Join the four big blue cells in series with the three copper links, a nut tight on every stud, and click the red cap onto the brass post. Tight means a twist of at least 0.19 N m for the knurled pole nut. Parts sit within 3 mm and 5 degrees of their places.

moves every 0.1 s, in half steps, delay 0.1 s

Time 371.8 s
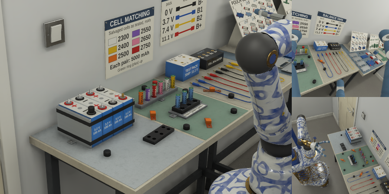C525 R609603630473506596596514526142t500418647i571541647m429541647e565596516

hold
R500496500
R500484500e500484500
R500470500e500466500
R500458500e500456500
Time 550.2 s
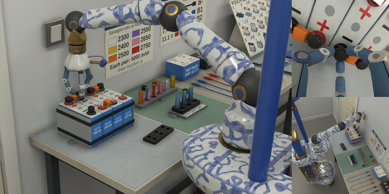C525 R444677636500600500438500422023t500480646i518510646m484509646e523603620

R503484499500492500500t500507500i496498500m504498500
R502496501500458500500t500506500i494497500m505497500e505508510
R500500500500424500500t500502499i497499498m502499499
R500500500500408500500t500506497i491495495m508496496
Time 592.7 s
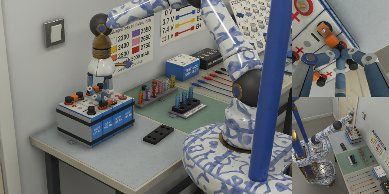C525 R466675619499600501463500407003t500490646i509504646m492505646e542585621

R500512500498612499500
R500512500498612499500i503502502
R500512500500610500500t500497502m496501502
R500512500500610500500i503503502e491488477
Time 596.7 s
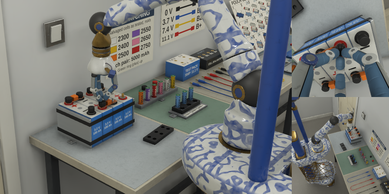C525 R466674619500600500400500496006t500489647i510505647m490505646e539578609

R500500500500392500500
R500500500501390498500
R500500500501390498500e507520533
R501500498500392500500
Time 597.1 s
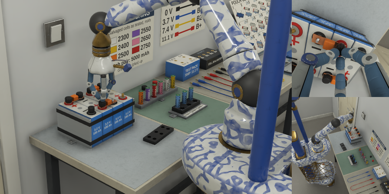C525 R466674619500600500443500418006t500489647i510505647m490505646e542582617

R500500500500392500500
R500500500500390500500
R500500500500390500500
R500500500500390500500e507530530
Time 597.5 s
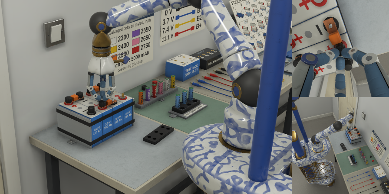C525 R466674619500600500511500401006t500489647i510505647m490505646e543586622

R500500500500392500500
R500500500500392500500
R500500500502390501500
R501502498502390501500e504532527
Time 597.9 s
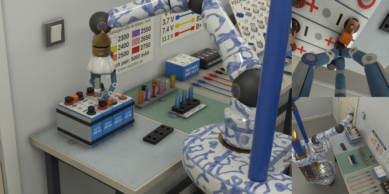C525 R466674619500600500586500449006t500489647i510505647m490505646e544593629

R500508500501420498500
R500518500500464500500
R501516498500520500500
R501512498500572500500
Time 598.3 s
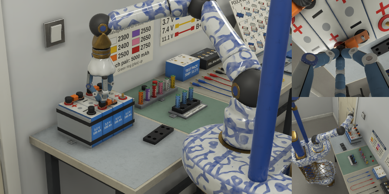C525 R466676619500600500598500481005t500489647i510505646m491505646e544597632

R498510499500602500500i500502501m500501501
R500510500498612499500e496478481
R500510500497612501500t500501499e496480481
R500510500500612500500i499503501e493476477
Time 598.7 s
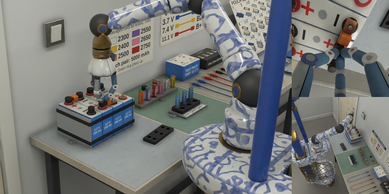C525 R466676619500600500552500415005t500488647i510504646m491505646e543591627

R500510500500612500500i499503502m499501502e491476473
R498510499500612500500i499504502e491476473
R500510500500614500500t500502500
R499512502500614500500i500505502
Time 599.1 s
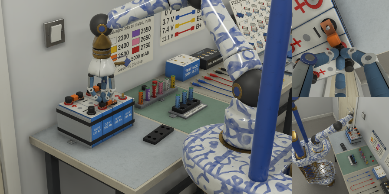C525 R466676619500600500473500404005t500489647i509503646m491505646e542585621

R499512502500612500500
R499512502498612499500t500502499
R499512502498612499500i500506502m498501502
R499512502500612500500e490490475
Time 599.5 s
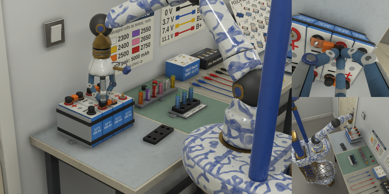C525 R466676619500600500411500454004t500489647i509504646m492505646e540581614

R500512500500614500500e489490476
R499512502500614500500m497501501e488490474
R499512502500612500500i500506501
R499512502498612499500
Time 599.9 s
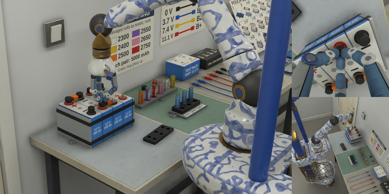C525 R466676619500600501403500524004t500490647i509504647m491506647e539578609

R499512502498614499500
R501512503500614500500i501506502m497500502
R501512503500612500500
R501512503500612500500
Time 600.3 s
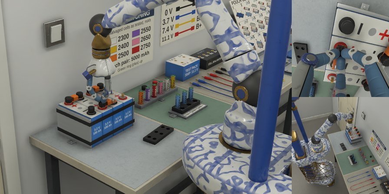C525 R466676619500600500452500588004t500490646i509505646m491506646e536576603

R501512503500614500500t500500499e489496481
R502512501500614500500t500500499m496499502e489498484
R502512501500612500500t500499500
R502512501500612500500t500499501i502505502
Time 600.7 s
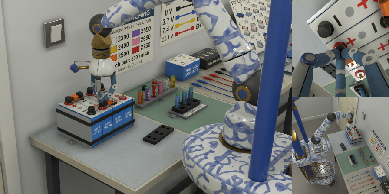C525 R465676619500600500532500595004t500490645i509506646m492506646e534575598

R502512501498614499500m495500502
R502512501498614499500
R500512500500584500500
R501512498500540500500m495500503
